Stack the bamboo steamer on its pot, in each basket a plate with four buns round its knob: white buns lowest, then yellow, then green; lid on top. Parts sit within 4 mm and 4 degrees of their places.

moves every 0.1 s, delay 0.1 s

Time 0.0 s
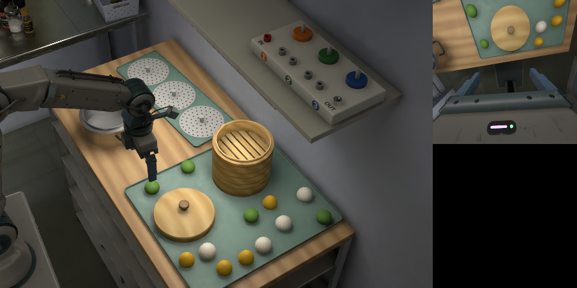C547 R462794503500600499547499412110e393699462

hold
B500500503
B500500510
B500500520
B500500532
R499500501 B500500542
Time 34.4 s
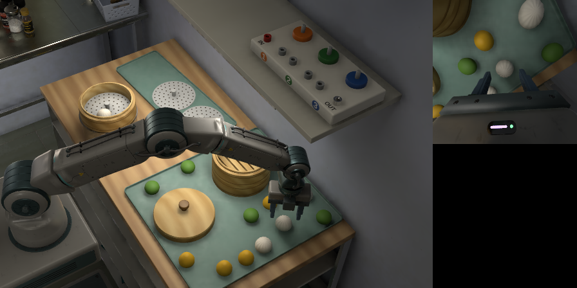C547 R559847501500600500600500492062e479752492

R499511500
R499520500
R499523500
R500519500
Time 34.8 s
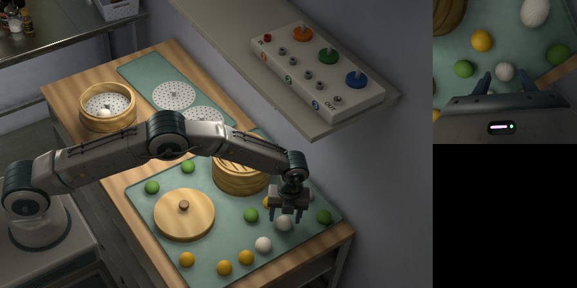C547 R559852501500600500600500492062e480754492

R500512500
hold
R500500500
R499499500501500499478
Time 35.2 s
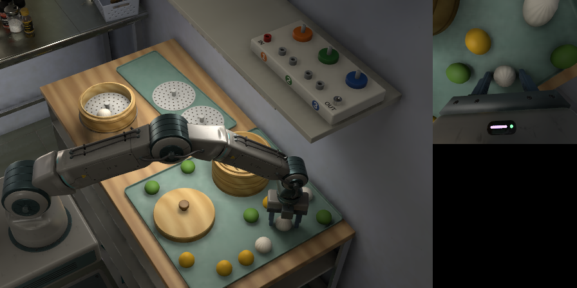C547 R559857501500600500600500492062e481757492

hold
R500500500500500500500
hold
hold
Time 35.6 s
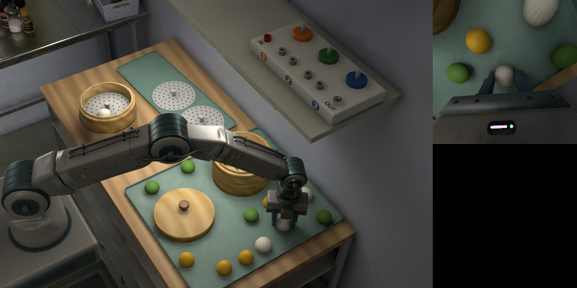C547 R559857501500600500600500492042e481757492

hold
R500489500
R499476501
R494460505
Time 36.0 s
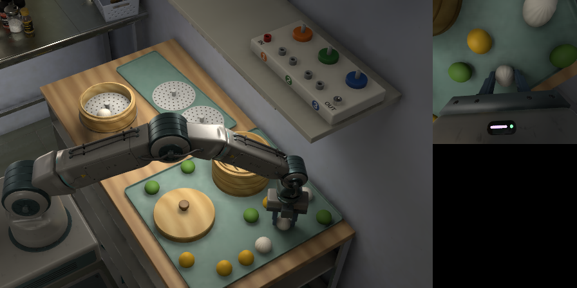C547 R559854501500600500600500492041e481756492

R487453510
R479452517
R472457523
R466464528
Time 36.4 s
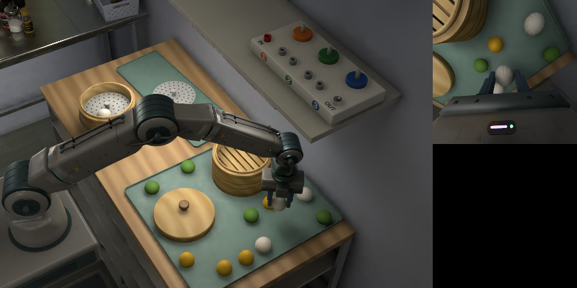C547 R552835506500600500600500492041e474743493

R462470531
R459476533e468468517
R457481535
R456485535
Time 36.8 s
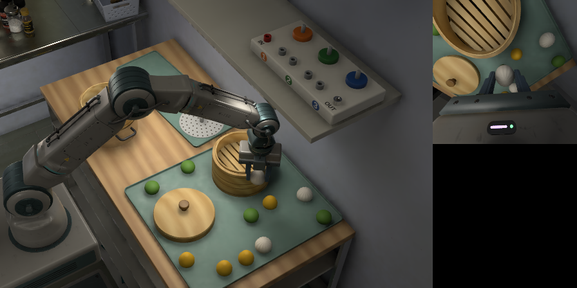C547 R536824518501600500600499492041e461727498

R456488535
R456490535
R456492536
R456494536
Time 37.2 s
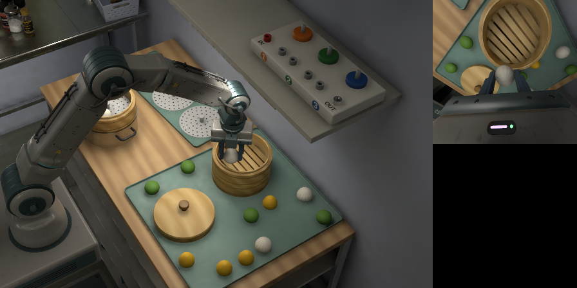C547 R518819533501600500600499492041e448717503

R455496536
R455497537
R455498537
R455499536500500501500
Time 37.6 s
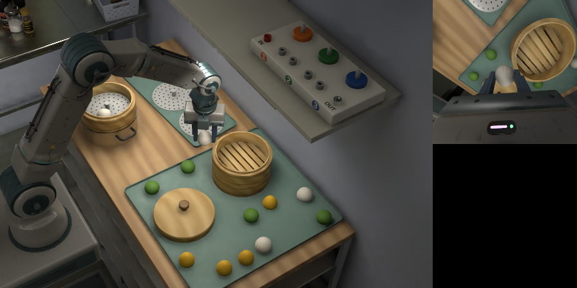C547 R499817548501600500600499492041e437712507

R456500536
R455500536
R455500536
R455500536
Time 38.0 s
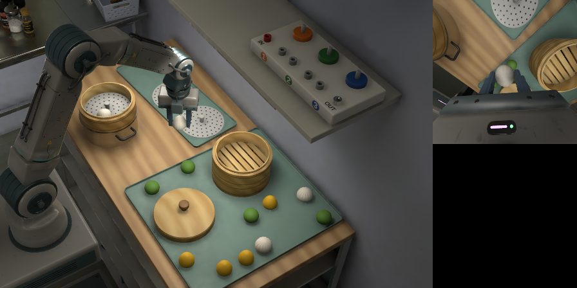C547 R480817563500600500600500492041e428709511

R455500536
R455500536
R455500536
R456500536
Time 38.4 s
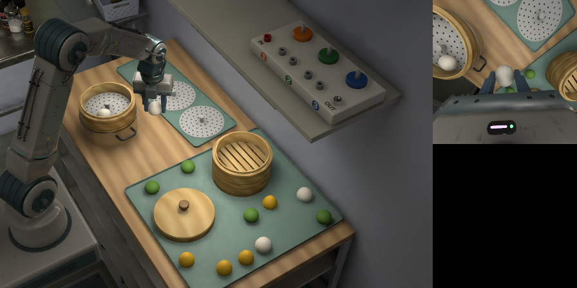C547 R461817578500600500600500492041e421708516

R455500536
R455500537
R455500537
R456501536
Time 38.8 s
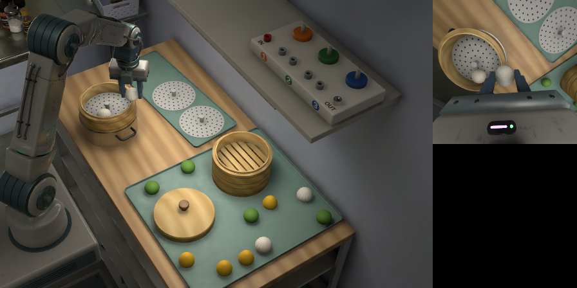C547 R442817593500600500600500492041e416710523

R457503534
R465508528e487510521
R475513520500500501500
R487509510
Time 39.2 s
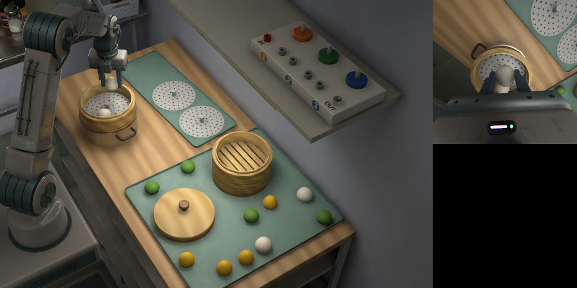C547 R426820606500600500600500492041e410714532

R496503503
hold
hold
R501516500
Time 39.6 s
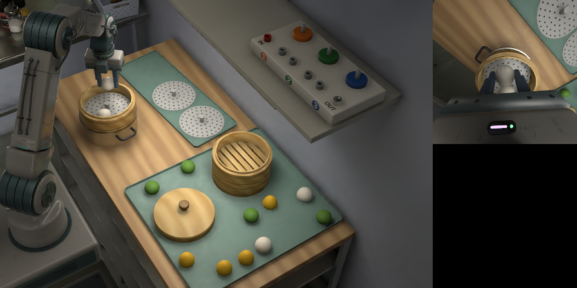C547 R423821607500600500600500492041e409715534

R502530500
R502534499
R501525500
R500514499
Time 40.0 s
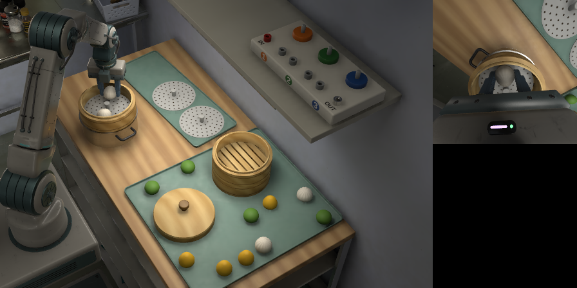C547 R424832607500600500600500492041e410719538

R500506500500500500516
R500501500
hold
hold
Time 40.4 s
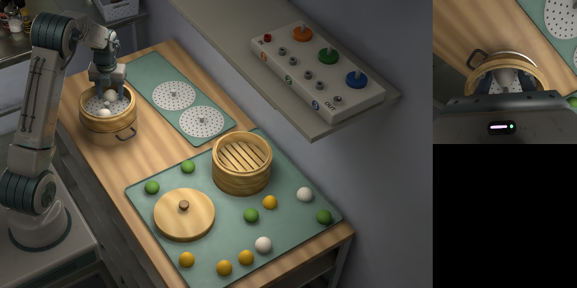C547 R424835607500600500600500492057e411720540

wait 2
R500483499
R503468498
R514462492501501500500
R528468485500502500500
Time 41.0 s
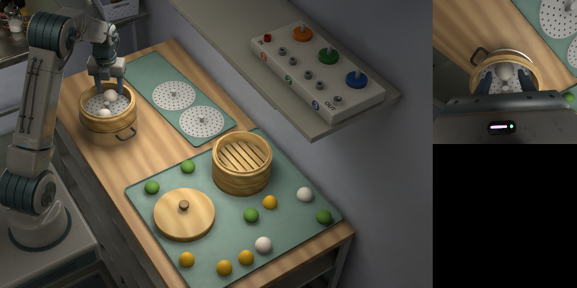C547 R425826607500600500600500492057e410718537

R541479479501506500500
R548489474502509499505
R551496472502511499500
R551498473502512500500
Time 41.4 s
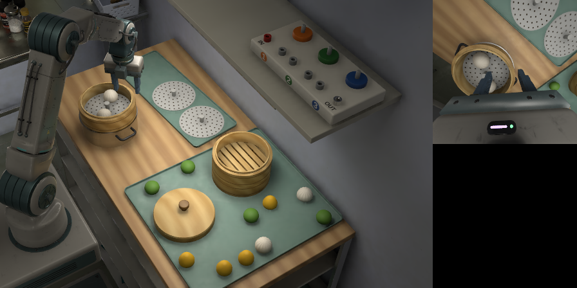C547 R442818598501600502598500482062e414712528

R551501473502513500500
R552501472502513499500
R551500472502513499500
R552499472502513499500
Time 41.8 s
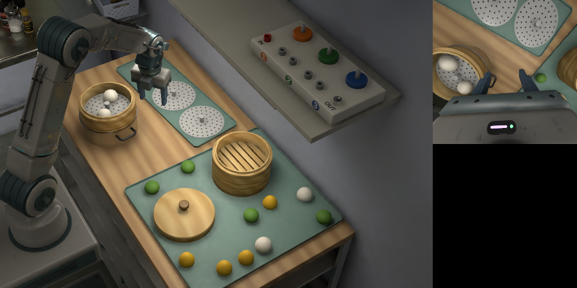C547 R464819586502600505594500465062e421711523

R552500472502512499500
R552500472502512498500
R551501472502512498500
R551500473502513498500
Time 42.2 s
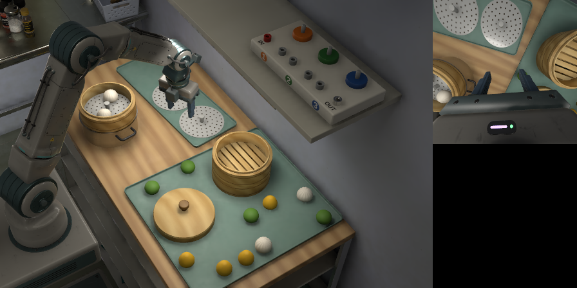C547 R485818575504600508586500448062e428712519

R552500472502513499500
R551500472502512499500
R551501472501512498500
R551500473501513498500
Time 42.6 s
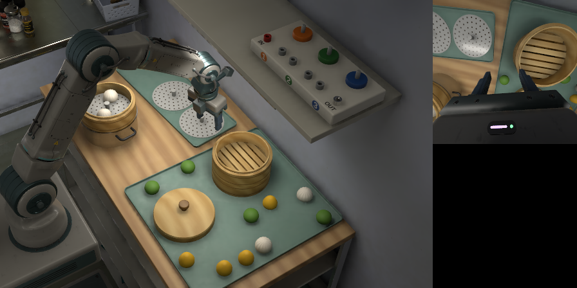C547 R507819564507599509575501434062e437716516

R551500473502513498500
R552500472502513498500
R552501471501512498500e524518498
R551502473501512498500
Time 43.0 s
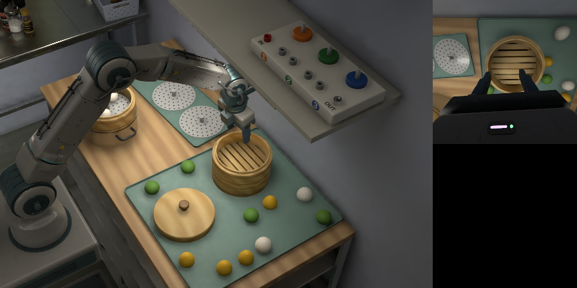C547 R528819552512599510561500421062e448722514

R551504473501512497500
R551507472502513497500
R550510472502513498500
R550514473501512498500
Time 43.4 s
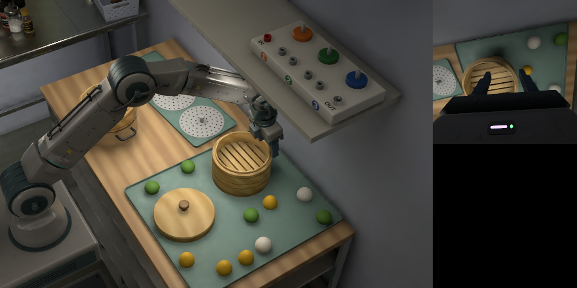C547 R550821541516598509546500411062e459731513

R548520474501512497500
R545526476501512497500
R539535479500509498500
R531542483500506499500
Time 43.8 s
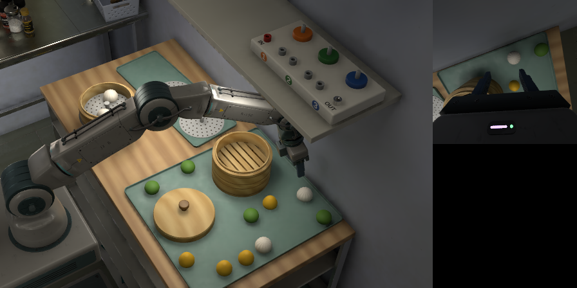C547 R569830531521598507530500405062e472748510

R519542489500503499500
R510534495
R503519499
hold
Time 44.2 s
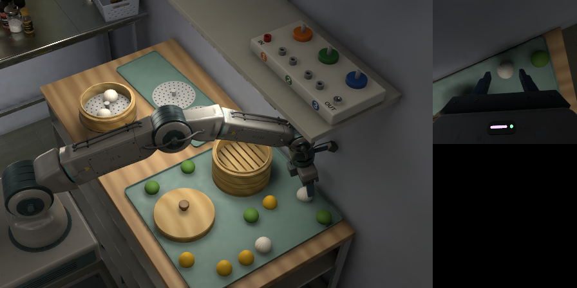C547 R577846527521598506527500404062e480765508

R500500499
hold
R500502500
R500510500
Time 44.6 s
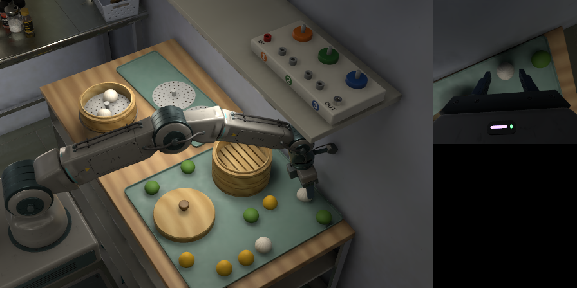C547 R577846527522597506527500404062e480766508

R501520500
R501523499
R501519500
R500511500
